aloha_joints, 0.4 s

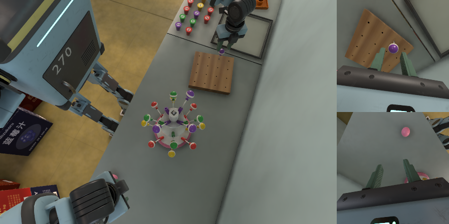R joints 110 67 -101 115 90 -85 -8, 409 -344 1008, -1 0 -100, -82 57 0, 50. L joints 98 46 -98 72 90 -77 -30, 559 360 925, -1 0 -100, 83 55 -1, 38. Torso joints 491. Base. Camera 532 -232 1609, -13 29 -95, 93 37 -1
[1.709, 0.795, -1.707, 1.254, 1.573, -1.352, -0.520, 0.35, 1.928, 1.176, -1.760, 2.008, 1.578, -1.483, -0.140, 0.46, 0.491, 0.000, 0.000, 0.000]

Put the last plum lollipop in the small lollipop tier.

[1.659, 0.779, -1.707, 1.219, 1.557, -1.308, -0.534, 0.35, 1.928, 1.175, -1.760, 2.007, 1.578, -1.483, -0.140, 0.46, 0.491, 0.000, 0.000, 0.000]
